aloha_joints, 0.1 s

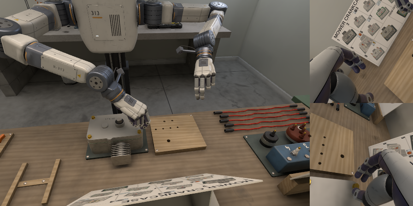R joints 90 15 -107 87 84 -33 11, 551 101 140, 2 5 -100, 41 91 5, 18, tips 15 30 124, 24 64 125, 6 64 125, -10 40 66, -21 39 60. L joints 88 93 -98 127 52 -35 24, 490 361 218, 32 10 -94, -86 44 -25, 50, tips 15 -15 124, 24 -79 126, 6 -79 125, -10 -40 66, -21 -39 60. Torso joints 782. Base. Camera 991 80 604, -76 14 -63, 16 99 3
[1.530, 1.619, -1.719, 2.222, 0.909, -0.604, 0.415, 0.52, 0.015, -0.015, 0.124, 0.024, -0.079, 0.126, 0.006, -0.079, 0.125, -0.010, -0.040, 0.066, -0.021, -0.039, 0.060, 1.569, 0.259, -1.876, 1.515, 1.458, -0.576, 0.190, 0.19, 0.015, 0.030, 0.124, 0.024, 0.064, 0.125, 0.006, 0.064, 0.125, -0.010, 0.040, 0.066, -0.021, 0.039, 0.060, 0.782, 0.000, 0.000, 0.000]

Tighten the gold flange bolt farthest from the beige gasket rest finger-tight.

[1.530, 1.620, -1.719, 2.222, 0.909, -0.602, 0.415, 0.52, 0.015, -0.015, 0.124, 0.023, -0.080, 0.126, 0.006, -0.080, 0.125, -0.010, -0.040, 0.065, -0.021, -0.039, 0.059, 1.530, 0.271, -1.812, 1.485, 1.649, -0.624, -0.149, 0.20, 0.015, 0.029, 0.124, 0.024, 0.064, 0.125, 0.006, 0.064, 0.125, -0.010, 0.040, 0.066, -0.021, 0.039, 0.060, 0.782, 0.000, 0.000, 0.000]
